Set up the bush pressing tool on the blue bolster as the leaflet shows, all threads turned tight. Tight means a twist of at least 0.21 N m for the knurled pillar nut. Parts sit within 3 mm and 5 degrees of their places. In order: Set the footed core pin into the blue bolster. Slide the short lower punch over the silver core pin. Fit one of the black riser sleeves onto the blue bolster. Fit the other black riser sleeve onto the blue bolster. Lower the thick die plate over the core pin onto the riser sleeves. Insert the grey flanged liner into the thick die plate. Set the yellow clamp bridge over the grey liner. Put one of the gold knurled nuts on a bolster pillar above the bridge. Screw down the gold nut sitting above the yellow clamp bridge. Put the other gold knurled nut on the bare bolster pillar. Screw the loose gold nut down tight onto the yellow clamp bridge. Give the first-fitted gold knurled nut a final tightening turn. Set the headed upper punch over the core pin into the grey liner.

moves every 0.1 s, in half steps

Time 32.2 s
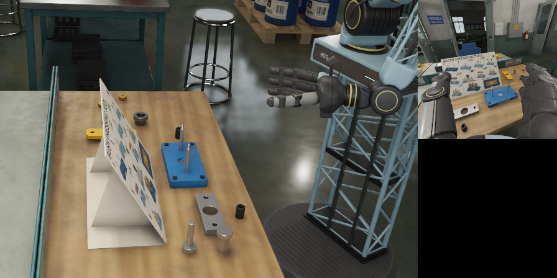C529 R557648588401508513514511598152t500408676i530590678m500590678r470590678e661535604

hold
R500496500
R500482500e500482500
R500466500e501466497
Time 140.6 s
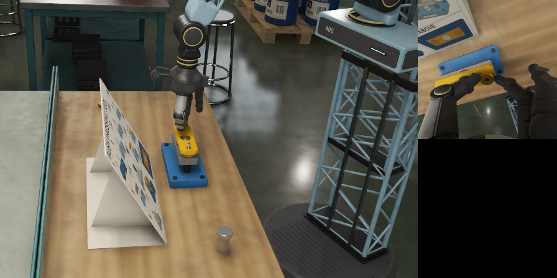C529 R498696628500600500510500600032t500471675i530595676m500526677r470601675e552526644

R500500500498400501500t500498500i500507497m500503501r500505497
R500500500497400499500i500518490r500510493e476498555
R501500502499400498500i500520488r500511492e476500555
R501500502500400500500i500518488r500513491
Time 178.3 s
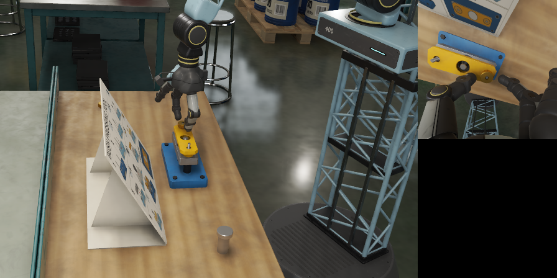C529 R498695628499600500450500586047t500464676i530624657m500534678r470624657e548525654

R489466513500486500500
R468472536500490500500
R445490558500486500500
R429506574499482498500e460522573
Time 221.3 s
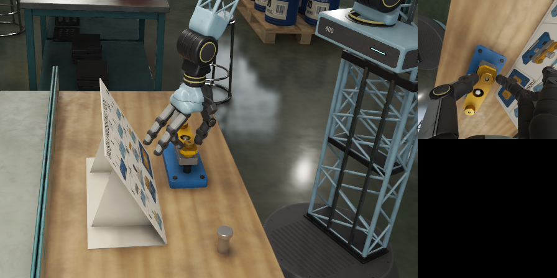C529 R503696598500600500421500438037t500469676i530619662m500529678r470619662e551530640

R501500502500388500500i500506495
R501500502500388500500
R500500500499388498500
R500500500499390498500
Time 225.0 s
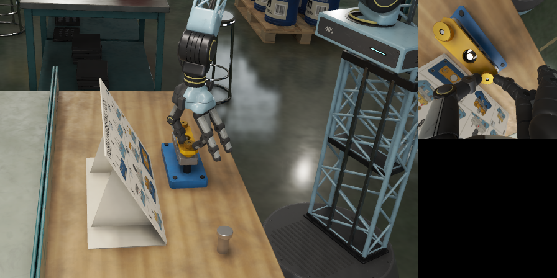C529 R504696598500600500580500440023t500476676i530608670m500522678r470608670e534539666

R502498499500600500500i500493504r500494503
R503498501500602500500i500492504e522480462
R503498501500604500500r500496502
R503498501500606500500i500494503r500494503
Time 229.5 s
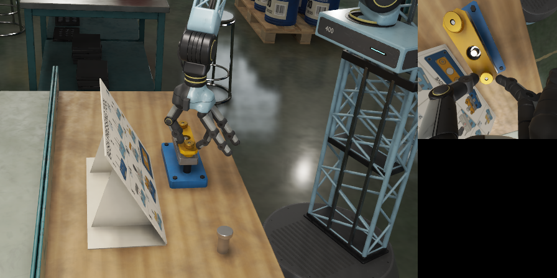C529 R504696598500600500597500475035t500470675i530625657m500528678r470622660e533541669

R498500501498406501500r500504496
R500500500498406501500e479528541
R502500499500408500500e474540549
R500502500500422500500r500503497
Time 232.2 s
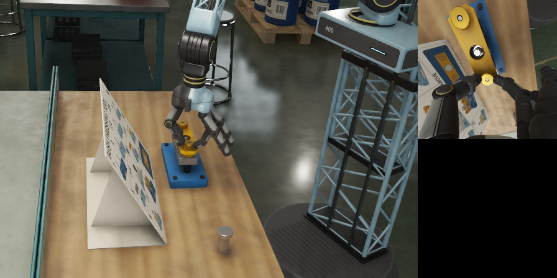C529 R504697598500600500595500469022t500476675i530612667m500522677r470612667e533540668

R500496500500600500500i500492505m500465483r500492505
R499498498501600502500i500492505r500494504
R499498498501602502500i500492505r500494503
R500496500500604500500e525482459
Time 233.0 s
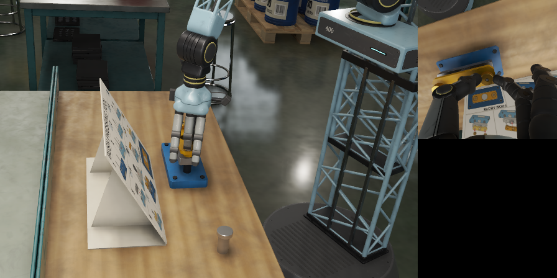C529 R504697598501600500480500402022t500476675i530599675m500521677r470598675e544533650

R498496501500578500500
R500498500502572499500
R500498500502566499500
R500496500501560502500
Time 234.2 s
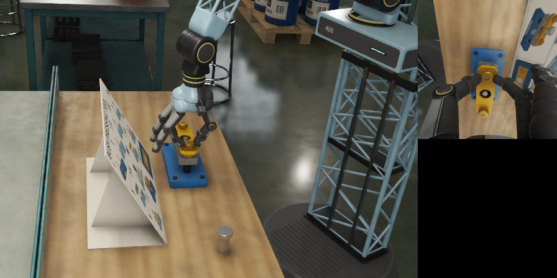C529 R503697599500600500403500477023t500475675i530599675m500521677r470595676e554530635

R503498496500512500500
R502498495500510500500
R502498495500510500500
R502498495500508500500
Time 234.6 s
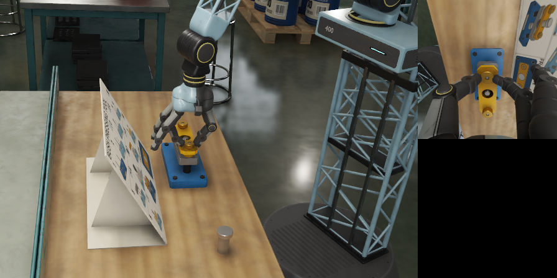C529 R503697599500600500401500488022t500475675i530599675m500521677r470595676e554530634

R502498495500510500500
R502498495500518500500
R502498495499520498500
R502498495499514498500
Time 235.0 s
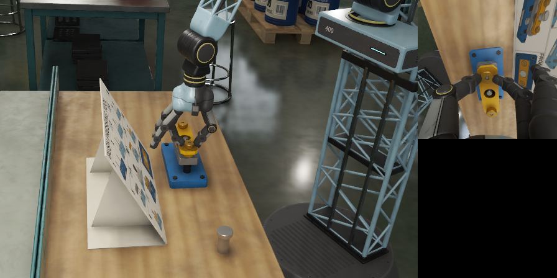C529 R503696599500600500400500498022t500475675i530599675m500521677r470595676e555530633

R500500496500510500500
R501500497500506500500
R503500496500506500500
R501500497500506500500
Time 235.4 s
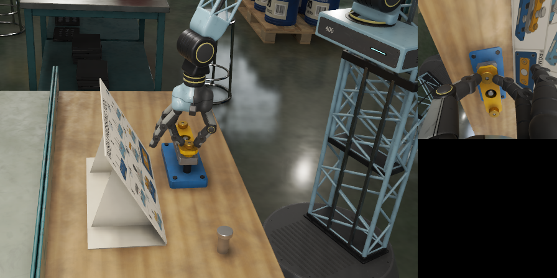C529 R503696599500600500400500504022t500476675i530599675m500521677r470595676e556530632

R501500497500508500500
R501500497500512500500
R501500497500514500500
R501500497500516500500
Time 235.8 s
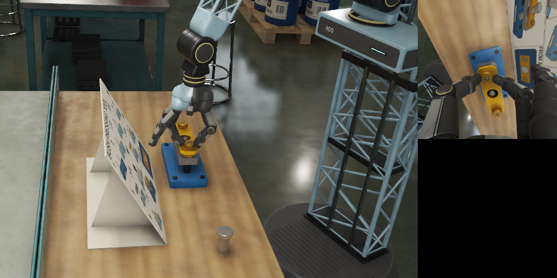C529 R503696599500600500401500512022t500476675i530599675m500521677r470595676e556530631

R502500499500514500500
R502500499500514500500
R502500499500510500500
R502500499500506500500
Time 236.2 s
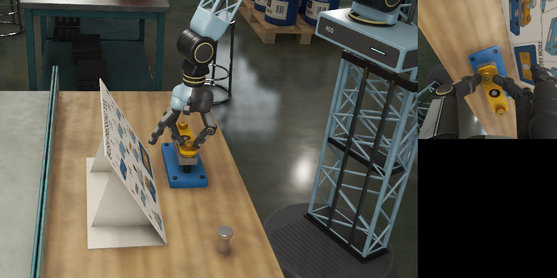C529 R503696598501600500402501520023t500476675i530599675m500521677r470595676e557530630

R500500500500498500500
R500500500500498500500
hold
hold
hold
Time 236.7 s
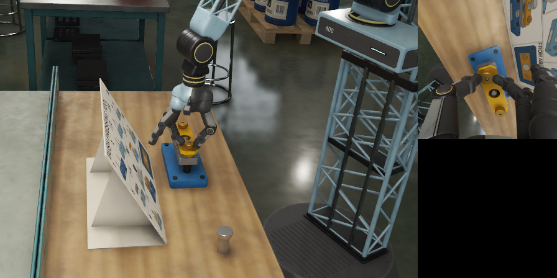C529 R503696598501600500402501519023t500476675i530599675m500521677r470595676e557530631

R500500500500508500500
R500500500500514500500
R500500500501518502500
R500500500501518502500
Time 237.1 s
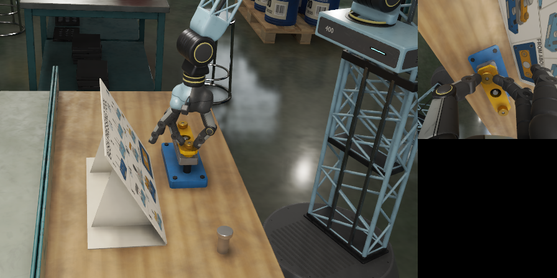C529 R503696599501600500404501526023t500476675i530599675m500522677r470595676e557530630

R500500500500516500500
R500500500500512500500
R499500498500510500500
R500500496500510500500t500523490i500499500m500466484r500499501
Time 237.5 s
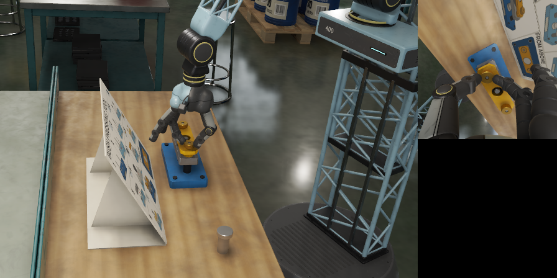C529 R504696599501600500406501533022t500476675i530599675m500521677r470595676e558530629

R500500496500508500500
R498500497501508502500
R498500497499506503500i500497501r500499500
R498500497498506501500
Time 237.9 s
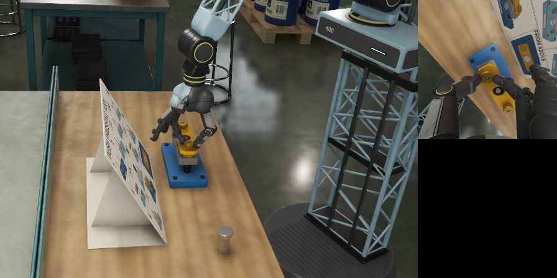C529 R504696599500600500407500538022t500476675i530596676m500521677r470594677e559530628

R498500497500506500500
R497500495500508500500
hold
R497500495500506500500
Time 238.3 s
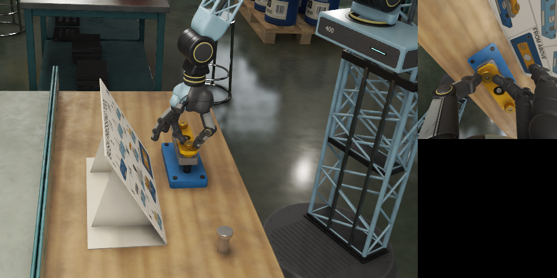C529 R504696599501600500409501541022t500476675i530595676m500521677r470594676e559530628

R498500497500506500500
R497500495498506501500
R497500495498506501500
R498500497500506500500
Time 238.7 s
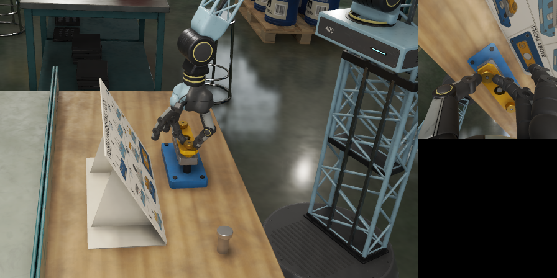C529 R504696599501600499411501545022t500476675i530595676m500521677r470594676e559530628

R498502497501506502500
R498502497501506502500
hold
hold
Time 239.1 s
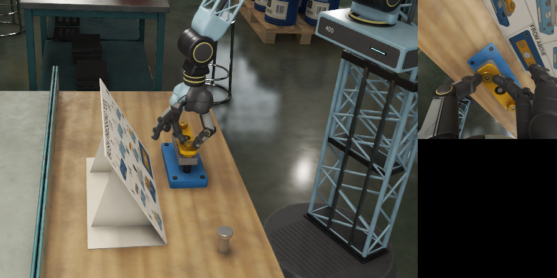C529 R504696599501600500412501547022t500477674i530595676m500521677r470594676e560530627

R499500498t500517494m500474489
R499500498500498500500t500506498m500491497
R499500498500494500500t500499500m500499500
R499500498498484501500m500500499
R499500498498462501500t500499500m500500499
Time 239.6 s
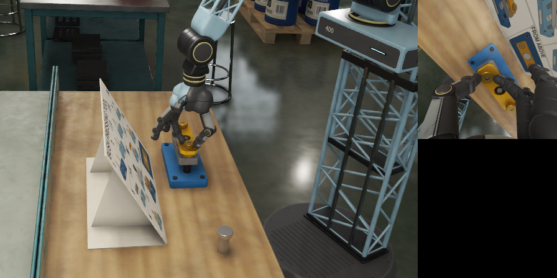C529 R504696599501600500410501543026t500475675i530595676m500523678r470594676e559530628

R500500500500440500500t500499500
R498500501500426500500t500497500m500501500
R500500500500420500500t500496500m500502500
R500500500500416500500m500503500
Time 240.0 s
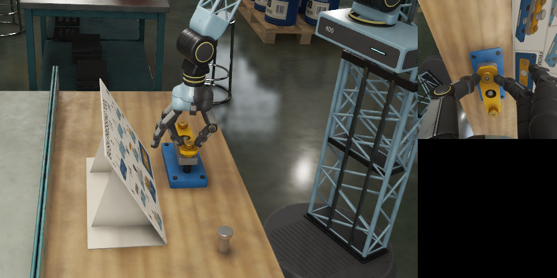C529 R503696598501600500400501494029t500472675i530595676m500525678r470594676e555530633

R500500500500420500500t500498500i500510495m500503500r500510495
R500500500500436500500i500517491r500519489
R501502502500454500500t500499501i500517490r500520488
R502502499500470500500i500516489r500519487
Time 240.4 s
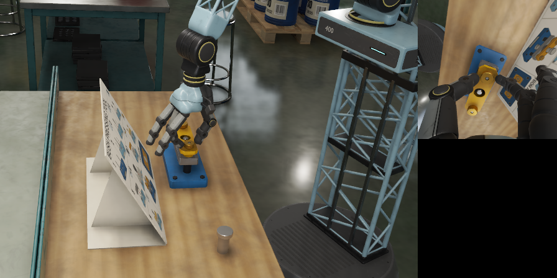C529 R504696598500600500414501448034t500470675i530609669m500528678r470610668e552530639

R500502500500482500500i500514490r500513491
R500500500500492500500i500510492m500501500r500508494
Ri500506495r500504497
hold
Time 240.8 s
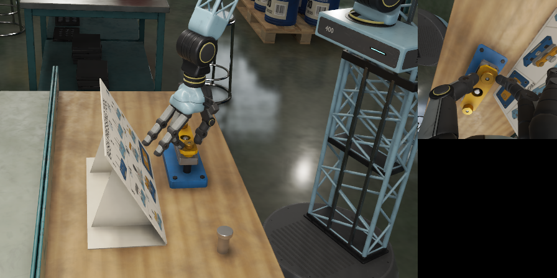C529 R504696598500600501419501441036t500469676i530623658m500528678r470623659e551530639

R500500500500500500500r500502498
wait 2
Rt500503500m500497500
Rt500505500m500496500
R500500500500502500500t500505500m500496500
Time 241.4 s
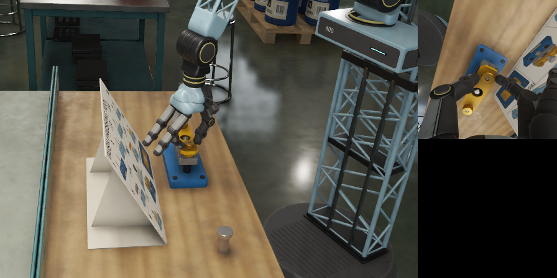C529 R504696598500600501419501441032t500472676i530624657m500526678r470622659e551530639

Rt500505500m500496500
Rt500502500m500496500
Rt500499500m500500501
R500500500500502500500t500509497i500498502m500488496r500501499
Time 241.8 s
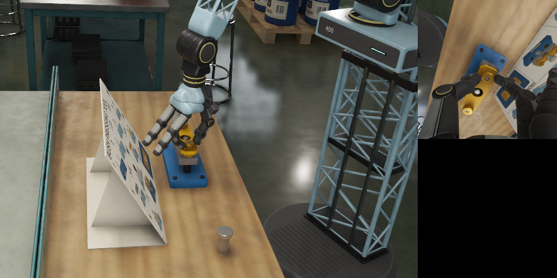C529 R504696598500600501419501442028t500474676i530624657m500524678r470622659e551530639

Rt500518493i500493506m500474489r500497502
Rt500525489m500465482r500494505
R500498500500504500500t500524490i500492506m500466483r500492506
R500498500500516500500t500524490i500492506m500465483r500494504
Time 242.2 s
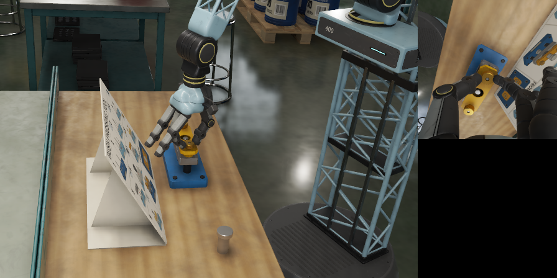C529 R504697598500600501417501445023t500476675i530616664m500522677r470612668e551530639

R500498500500528500500i500492506r500496503
R500498500500534500500i500492505r500499500
R500498500500534500500i500492505r500501499
R500500500500532500500i500493504
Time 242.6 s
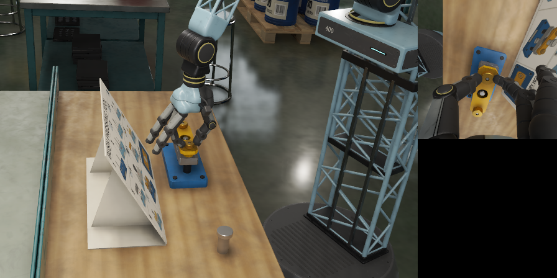C529 R504696598501600500407501463022t500477675i530607670m500522677r470607670e553530637

R500500500498528501500i500492504r500495503
R500500500498520501500
R500500500500496500500i500494503
Ri500494503r500497501
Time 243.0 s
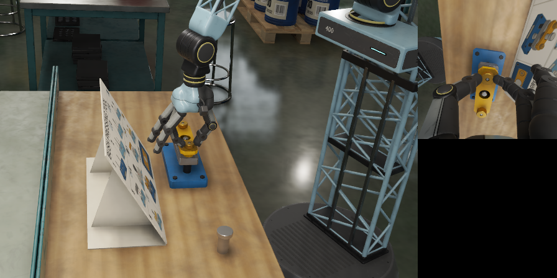C529 R504696598501600500405501470022t500477675i530598675m500522677r470603673e553530636

hold
Rr500498501
Rr500496502
Rt500517494m500473489
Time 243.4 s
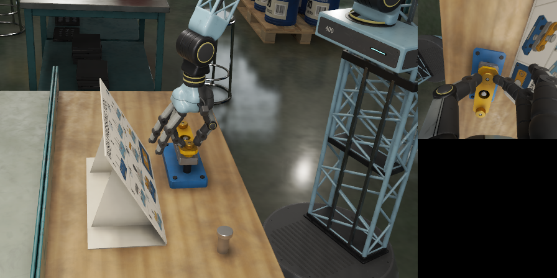C529 R504696598501600500405501470022t500477675i530595676m500522677r470599675e553530636

Rt500506498m500490497r500499500
Rt500499500i500501500m500499500r500503499
Rm500500499
Rt500499500m500500499r500502499
Ri500499500m500500499
R498498501t500498500m500502500
R498484501t500493500i500509495m500507500r500508495
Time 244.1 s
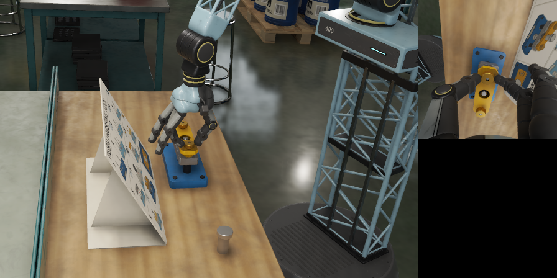C529 R504696598501600500405501470028t500474675i530595677m500525677r470601674e553530636

R498468505t500491500i500517491r500515490
R495466532i500523486m500505501r500516489
R489474563t500497501r500515489
R483490589i500511491r500510492
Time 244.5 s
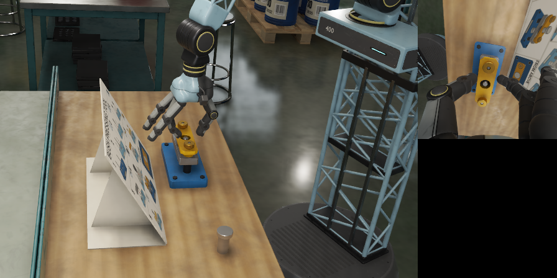C529 R502690605500600500405500470043t500466675i530617664m500532678r470618663e554525641

R482502599i500507494r500506495
R484508594i500505495r500503497
R485508579500500500500
R490506556i500502498r500501499
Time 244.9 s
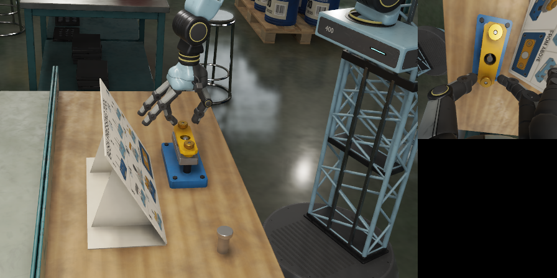C529 R499691624501600500405501470043t500466676i530623658m500532678r470623657e550523653

R494504531501500502500
R498502513
R499500507r500501500
R498500505500500500500
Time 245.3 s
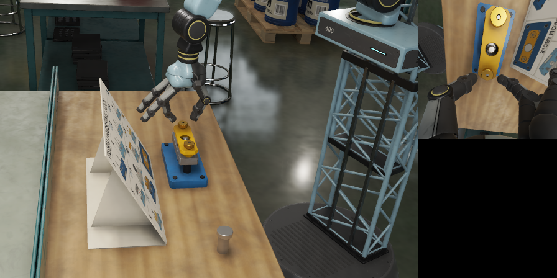C529 R498692628500600500405500470043t500466676i530625657m500532678r470625657e549523655

hold
hold
hold
hold
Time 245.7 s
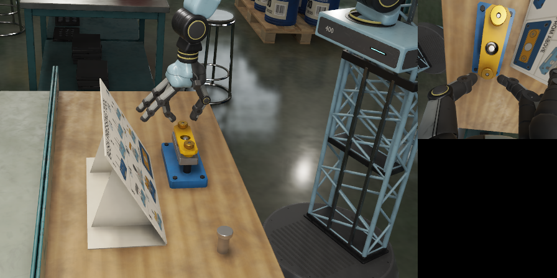C529 R498692628500600500405500470043t500466676i530625657m500532678r470625657e549523655

hold
R501508497t500501500m500499500
R503518496t500506499i500498502m500492498r500498501
R503522496t500502500i500500501m500498500r500499500
R502518499t500504499i500499501m500495499r500499500
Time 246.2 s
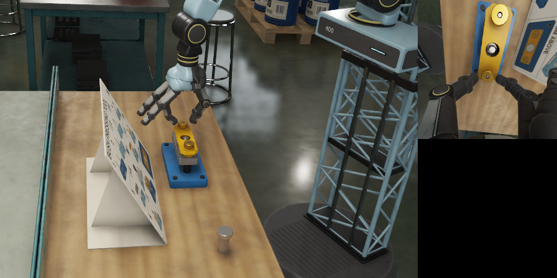C529 R498695628500600500405500470035t500469676i530624657m500528677r470623658e548525654

R500510500t500499500i500500499m500501501r500502499
R500506500t500499500
Rt500499500i500504496
Ri500505496m500501500
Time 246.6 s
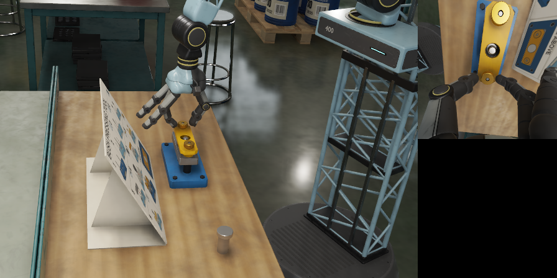C529 R498696628500600500405500470036t500469676i530620661m500528678r470625657e547526654

hold
hold
Rt500503500i500501499m500496500
Rt500505500m500495500
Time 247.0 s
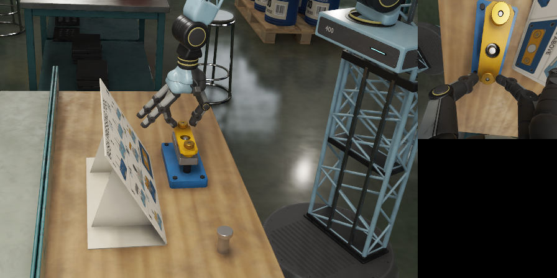C529 R498696628500600500405500470036t500469676i530625657m500528678r470624658e547526654

Rm500495500
R498500501500502500500t500504500m500495500
Rt500504500m500499500
Rt500504500
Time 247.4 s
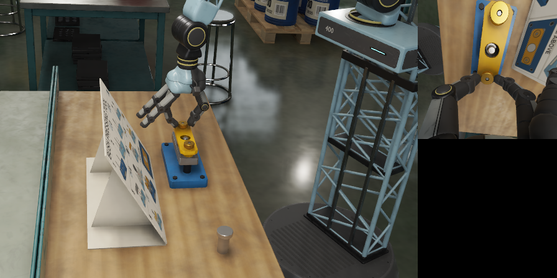C529 R498696628500600500404500471027t500474676i530624657m500524678r470624658e547526654

R500500500500502500500t500504499i500499501m500492497
R500500500t500513495i500496504m500477491r500497503
Rt500521491i500493506m500465484r500493506
R500500500500504500500t500523490i500491507m500464482r500490508
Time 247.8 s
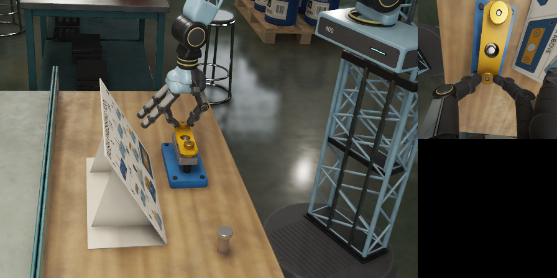C529 R498696628500600500404500472023t500476675i530620661m500522678r470621660e547526653

R500498500500524500500t500523490i500491507m500464482r500492507
R500498500500544500500i500494504r500492506
R500500500500552500500i500497502r500493505
R500500500500552500500
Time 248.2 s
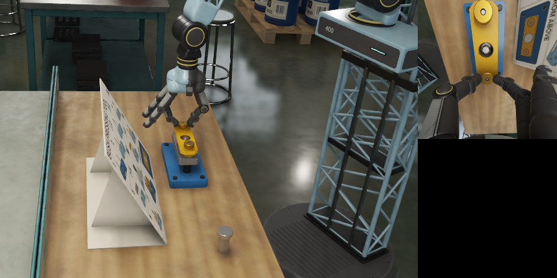C529 R498696628500600500400500496023t500476675i530606671m500522677r470609669e549526650

R500500500500548500500
R500500500500542500500
R500500500500530500500
R500500500500520500500
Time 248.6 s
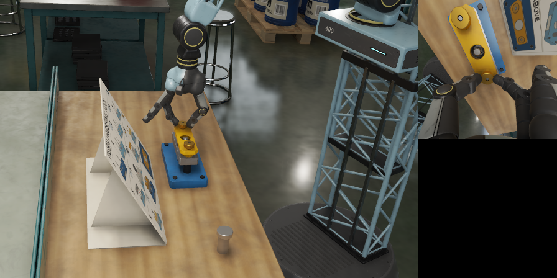C529 R498696628500600499403500525023t500476675i530606672m500522677r470605672e550526647

R500500500500514500500
R500500500500514500500
R500500500500496500500
hold
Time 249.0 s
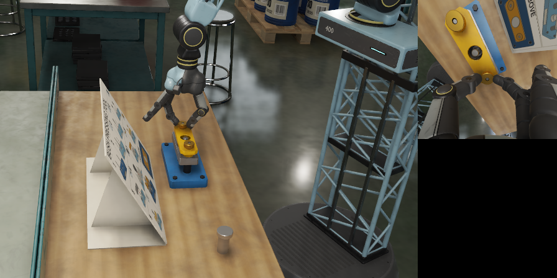C529 R498696628500600499404500529023t500476675i530606672m500522677r470605672e550526646

hold
hold
hold
R500500500500508500500
R500500500500514500500
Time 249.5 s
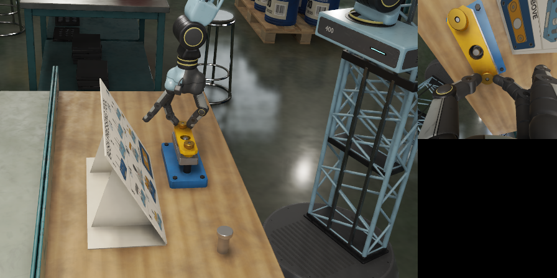C529 R498696628500600499404500528022t500476675i530606672m500522677r470605672e550526646

R500500500500516500500
R500500500500516500500
R500500500500514500500
R500500500500512500500
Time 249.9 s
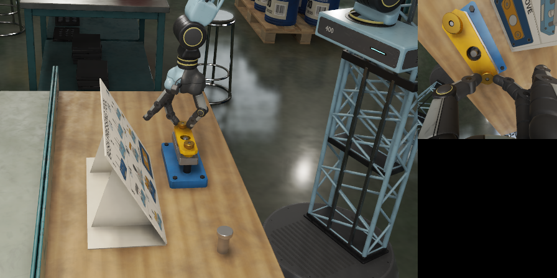C529 R498696628500600499407500537023t500476675i530606672m500522677r470605672e551526645

R500500500500510500500
R500500500500510500500
R500500500500510500500
R500500500500510500500
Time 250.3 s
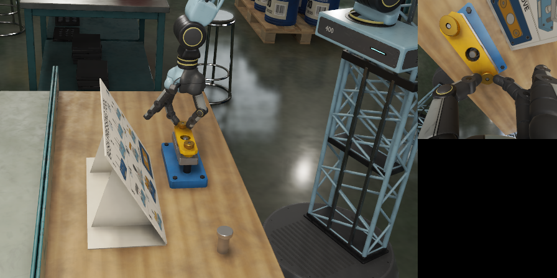C529 R498696628500600499409500542023t500476675i530606672m500522677r470605672e551526645

R500500500500510500500
R500500500500508500500
R500500500500508500500
R500500500500508500500
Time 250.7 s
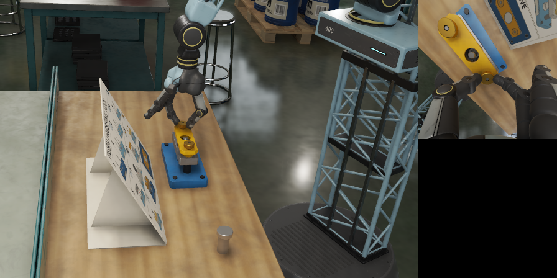C529 R498696628500600499411501546023t500476675i530605672m500522677r470605672e552526644

R500500500500508500500
R500500500500508500500
R500500500500508500500
R500500500500508500500
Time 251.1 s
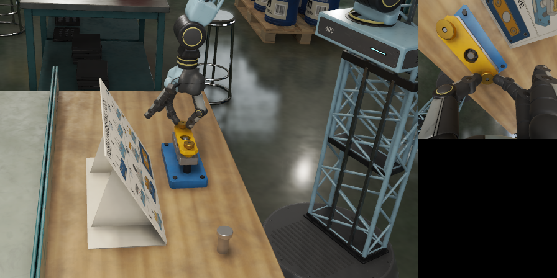C529 R498696628500600499413501549023t500476675i530605672m500522677r470605672e552526644

R500500500500508500500
R500500500500508500500
R500500500500508500500
R500500500500508500500
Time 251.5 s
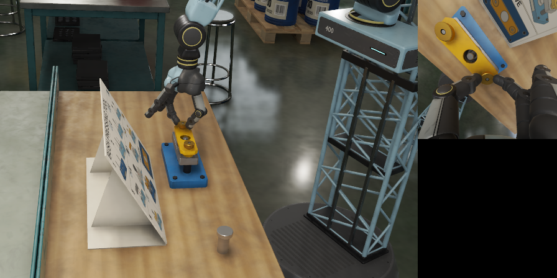C529 R498696628500600499415501552023t500476675i530605672m500522677r470605672e552526643

hold
hold
Rt500518493i500502499m500472488r500502499
Rt500506498i500501500m500490497r500501500
